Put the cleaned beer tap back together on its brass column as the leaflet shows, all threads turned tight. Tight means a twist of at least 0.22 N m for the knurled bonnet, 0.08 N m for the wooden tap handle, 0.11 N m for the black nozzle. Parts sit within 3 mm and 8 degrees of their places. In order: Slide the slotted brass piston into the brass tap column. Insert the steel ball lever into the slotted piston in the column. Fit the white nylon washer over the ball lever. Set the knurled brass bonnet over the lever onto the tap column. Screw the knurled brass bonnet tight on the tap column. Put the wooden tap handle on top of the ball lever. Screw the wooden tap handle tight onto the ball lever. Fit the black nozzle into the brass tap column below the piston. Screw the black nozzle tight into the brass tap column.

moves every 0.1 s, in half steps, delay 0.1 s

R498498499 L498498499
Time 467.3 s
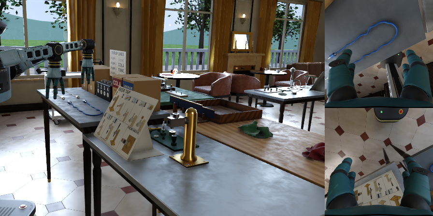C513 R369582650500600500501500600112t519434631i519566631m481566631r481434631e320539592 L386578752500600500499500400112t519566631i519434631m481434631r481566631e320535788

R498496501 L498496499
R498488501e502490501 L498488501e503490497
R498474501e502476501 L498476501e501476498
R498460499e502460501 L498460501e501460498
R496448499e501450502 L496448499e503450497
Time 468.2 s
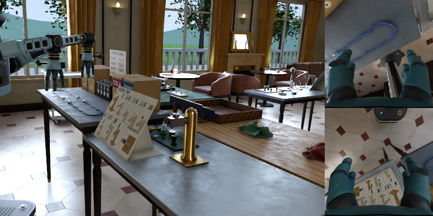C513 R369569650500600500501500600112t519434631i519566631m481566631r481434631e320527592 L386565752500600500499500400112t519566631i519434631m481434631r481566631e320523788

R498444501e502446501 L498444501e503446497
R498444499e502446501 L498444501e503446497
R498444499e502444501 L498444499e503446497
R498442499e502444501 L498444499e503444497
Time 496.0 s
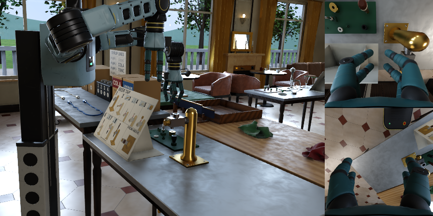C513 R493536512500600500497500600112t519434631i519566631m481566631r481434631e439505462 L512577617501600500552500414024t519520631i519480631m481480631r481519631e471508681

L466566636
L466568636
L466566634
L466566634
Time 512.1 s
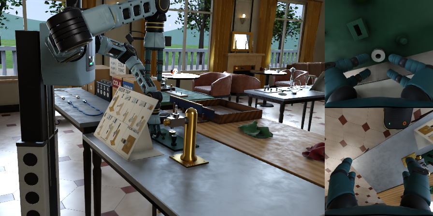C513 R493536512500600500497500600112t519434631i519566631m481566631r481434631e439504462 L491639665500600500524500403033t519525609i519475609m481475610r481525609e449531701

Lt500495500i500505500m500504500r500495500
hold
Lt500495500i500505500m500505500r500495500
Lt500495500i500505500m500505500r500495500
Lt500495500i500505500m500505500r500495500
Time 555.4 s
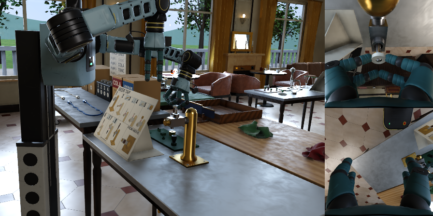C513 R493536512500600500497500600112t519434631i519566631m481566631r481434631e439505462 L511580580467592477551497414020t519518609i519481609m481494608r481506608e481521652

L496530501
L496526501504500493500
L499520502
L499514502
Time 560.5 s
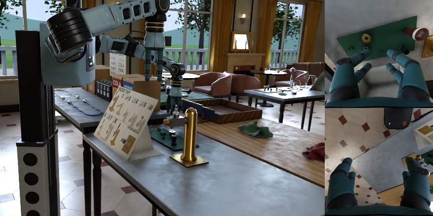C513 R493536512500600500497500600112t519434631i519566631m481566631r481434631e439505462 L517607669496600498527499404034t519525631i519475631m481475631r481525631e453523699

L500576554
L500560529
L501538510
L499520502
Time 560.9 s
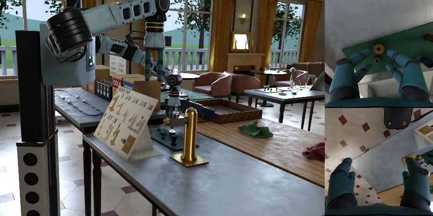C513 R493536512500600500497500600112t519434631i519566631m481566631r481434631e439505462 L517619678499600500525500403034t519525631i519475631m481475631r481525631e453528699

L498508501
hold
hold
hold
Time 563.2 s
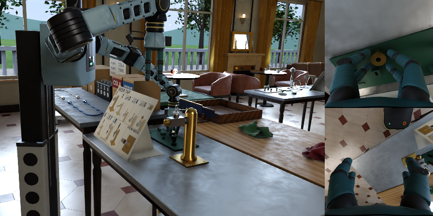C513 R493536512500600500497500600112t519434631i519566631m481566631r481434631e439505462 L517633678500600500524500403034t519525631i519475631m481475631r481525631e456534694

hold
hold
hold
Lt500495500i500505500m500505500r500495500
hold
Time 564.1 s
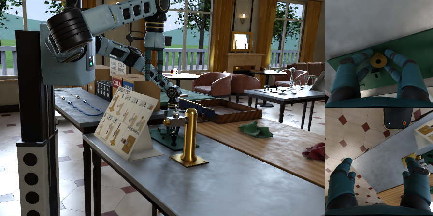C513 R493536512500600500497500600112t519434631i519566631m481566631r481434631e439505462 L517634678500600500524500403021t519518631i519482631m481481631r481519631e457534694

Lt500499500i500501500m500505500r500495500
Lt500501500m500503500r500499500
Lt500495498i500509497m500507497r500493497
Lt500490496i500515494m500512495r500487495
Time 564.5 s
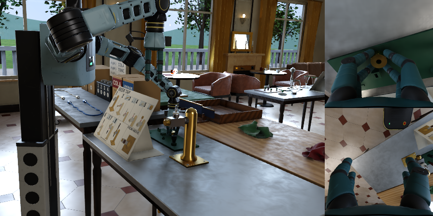C513 R493536512500600500497500600112t519434631i519566631m481566631r481434631e439505462 L517634678500600500524500403015t519516631i519484631m481485631r481516631e456534694

Lt500490496i500516494m500513494r500486494
Li500514494m500512495
hold
Li500513495
hold
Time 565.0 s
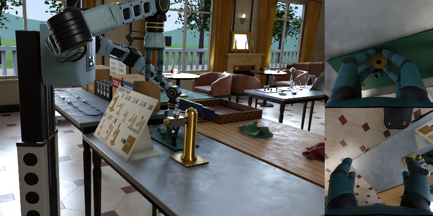C513 R493536512500600500497500600112t519434631i519566631m481566631r481434631e439505462 L517634678500600500524500403012t519514630i519486631m481486630r481514630e457534694

hold
L497476497500498500500
L497454490
L497432468500492500500
L496420441500488500500i500514494m500512495r500487495
L496408416500480500500t499491497i500516493m500514494r500486494
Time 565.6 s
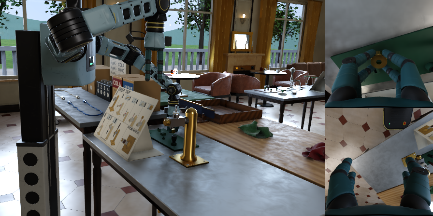C513 R493536512500600500497500600112t519434631i519566631m481566631r481434631e439505462 L517627675501600500526500404012t519514630i519486631m481486630r481514630e455530697

L495400398500478500500t499490496i500518492m500516493r500484493e515458496
L494394388501476502500t499489496m500517493r500483492
L495392383501476502500i500518492
L495394381501474502500m500516493
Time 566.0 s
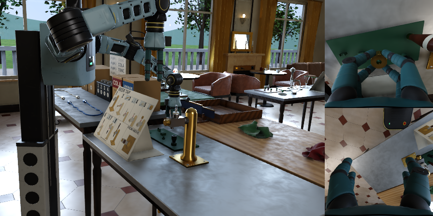C513 R493536512500600500497500600112t519434631i519566631m481566631r481434631e439504462 L517610659501600500538500407011t519513630i519486631m481487630r481514630e458523696

L492398380499474502500
L493402375498474501500
L493406374498476501500
L492408372500476500500
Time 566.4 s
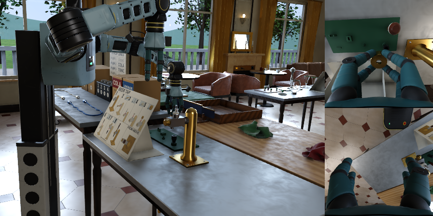C513 R493536512500600500497500600112t519434631i519566631m481566631r481434631e439504462 L517592636501600500553500415011t519513630i519486631m481487630r481514630e464519690

L491412368501476502500e553462428
L491414368501474502500
L491418366498474501500
L490422364498474501500
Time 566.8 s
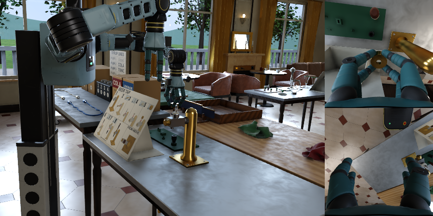C513 R493536512500600500497500600112t519434631i519566631m481566631r481434631e439504462 L516580617500600501563500422011t519513630i519486631m481487630r481513630e473513677

L488430362498476501500
L486444365498478501500
L486458373500480500500
L489472397499482498500
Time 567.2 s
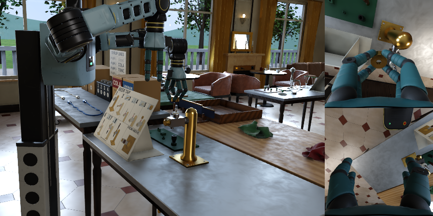C513 R493536512500600500497500600112t519434631i519566631m481566631r481434631e439504462 L515569595500600500573501432011t519513630i519486631m481487630r481514630e480509660

L490482426498488499500
L492490456498492499500
hold
L497496495
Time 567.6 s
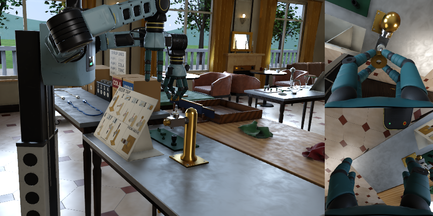C513 R493536512500600500497500600112t519434631i519566631m481566631r481434631e440504462 L514566582500600500578500437011t519513630i519486631m481487630r481514630e481508651

hold
hold
hold
hold
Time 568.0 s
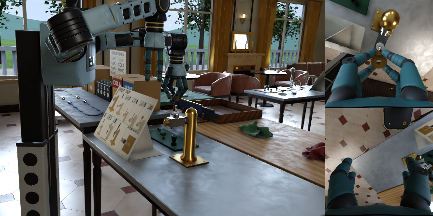C513 R493536512500600500497500600112t519434631i519566631m481566631r481434631e439504462 L514566581500600500578500437011t519513630i519486631m481487630r481514630e481508651

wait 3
L497500503
L497500505
hold
hold
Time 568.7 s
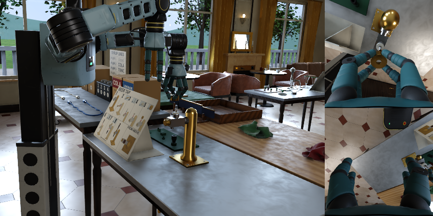C513 R493536512500600500497500600112t519434631i519566631m481566631r481434631e439504462 L514566582500600500578500437011t519513630i519486631m481487630r481514630e481508651

L497498503
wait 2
L503510505
L508520508
L510526508
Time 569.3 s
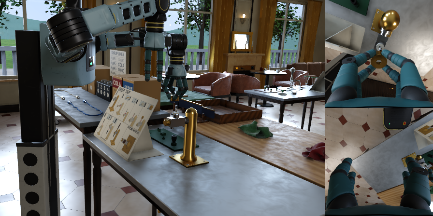C513 R493536512500600500497500600112t519434631i519566631m481566631r481434631e439504462 L514567582500600500578500437011t519513630i519486631m481487630r481514630e481509652

L508524508502500499500
L503520505
L501516504
L499520502
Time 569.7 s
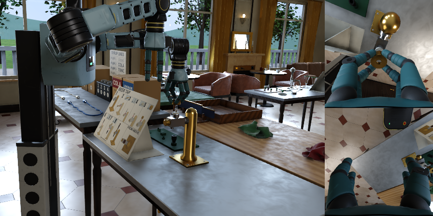C513 R493536512500600500497500600112t519434631i519566631m481566631r481434631e439504462 L516571583500600501578501437011t519513630i519486631m481487630r481513630e481510651

L497524503
L497532503
L497536503499494498500
L499532502499466498500
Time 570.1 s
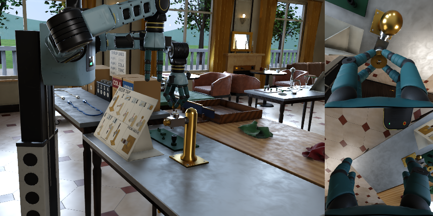C513 R493536512500600500497500600112t519434631i519566631m481566631r481434631e439504462 L516577583500600501579500439011t519513630i519486631m481487630r481513630e481513651

L498522501499434498500
L498512501500410500500
L496508501500400500500
L494508502500396500500
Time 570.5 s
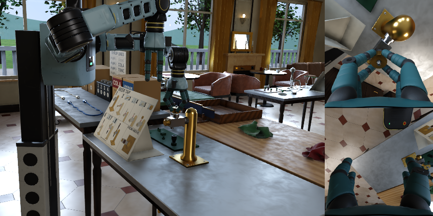C513 R493536512500600500497500600112t519434631i519566631m481566631r481434631e439504462 L516579583500600501597500476011t519513630i519486631m481487630r481513630e482514650

L494508502500396500500e500494494
L495508503500396500500e499496498
L497504505500396500500e499494498
L499502504500396500500
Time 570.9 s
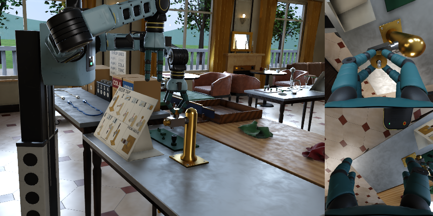C513 R493536512500600500497500600112t519434631i519566631m481566631r481434631e439504462 L515581583500600501594500535011t519513630i519486631m481487630r481513630e482513650

L500502506500396500500
L501504504500394500500
L501504502500398500500
L500504500500412500500
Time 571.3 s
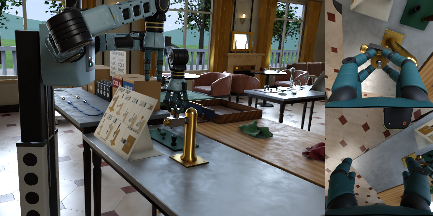C513 R493536512500600500497500600112t519434631i519566631m481566631r481434631e440505462 L516581583499600501558500581011t519513630i519486630m481487630r481513630e482513650

L498506501500430500500
L498508501500456500500
L496510501t499490496i501519491r501484493
hold
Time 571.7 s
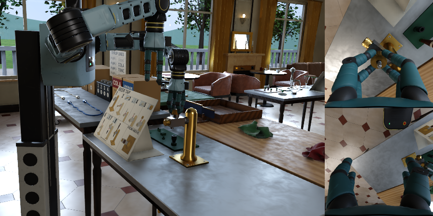C513 R493536512500600500497500600112t519434631i519566631m481566631r481434631e440505462 L516581583500600500530500595011t519513630i519486630m481487630r481513630e482513650

hold
hold
L499496502501504502500i501518491m501516493r501485494
L499484502501510502500
L499478502500532500500
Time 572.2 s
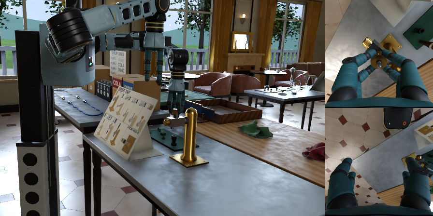C513 R493536512500600500497500600112t519434631i519566631m481566631r481434631e440505462 L516581583499600500530500595011t519513630i519487630m481487630r481513630e482512650

L499474502500554500500
L497474503500576500500
L497476503500588500500
L497476503500596500500
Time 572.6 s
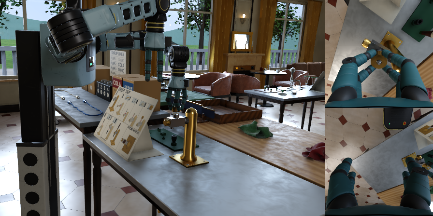C513 R493536512500600500497500600112t519434631i519566631m481566631r481434631e439505462 L516577583499600501558500582010t519513630i519487630m481487630r481514630e481511650

L499476502500598500500
L499476502500598500500
L499476502500596500500
L496474501500596500500
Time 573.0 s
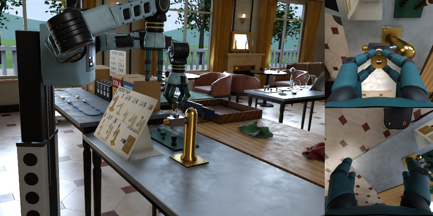C513 R493536512500600500497500600112t519434631i519566631m481566631r481434631e440505462 L516573583500600501592500539010t519513630i519487630m481487630r481514630e481510651

L496474501500598500500
L497474503500598500500
L499476502500598500500
L499476502500594500500
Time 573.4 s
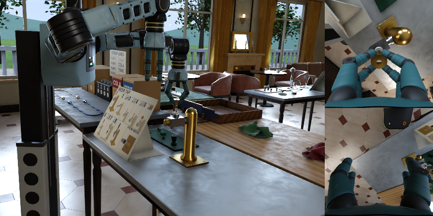C513 R493536512500600500497500600112t519434631i519566631m481566631r481434631e440505462 L516569583500600501599500484010t519513630i519487630m481487630r481514630e481509651

L496478501500586500500
L489484499500564500500
L483490498500540500500
L483494498500520500500
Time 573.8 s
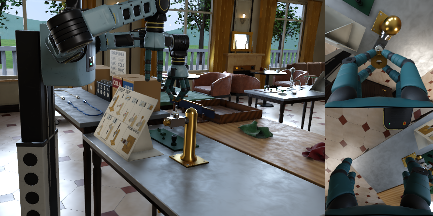C513 R493536512500600500497500600112t519434631i519566631m481566631r481434631e440505462 L515566582500600501582500442010t519513630i519487630m481487630r481514630e481509651

L487496499
hold
hold
L496498501498500501500
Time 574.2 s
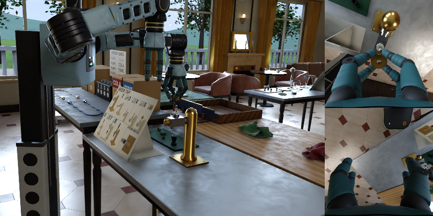C513 R493536512500600500497500600112t519434631i519566631m481566631r481434631e440505462 L514566582500600501578500438010t519513630i519487630m481487630r481514630e481509651

hold
hold
L499500502
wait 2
L497498503
